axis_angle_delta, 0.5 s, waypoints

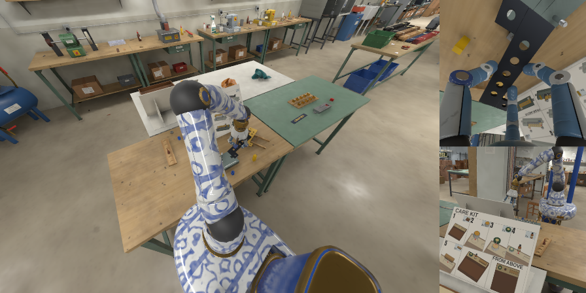R 301 -400 126, 12 -19 -97, 99 -6 13, 43, tips 0 -35 150, 23 13 147, -24 13 147. Base. Camera -7 94 760, 44 -48 -76, -74 -68 0

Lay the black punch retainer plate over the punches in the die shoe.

position: 4.0 14.9 -1.2; rotation: 0.71 0.28 -0.65 14.5; gripper: 2.8; thumb: 0.0 0.9 -0.2; index: 0.0 -0.6 -0.1; middle: -0.1 -0.5 -0.1
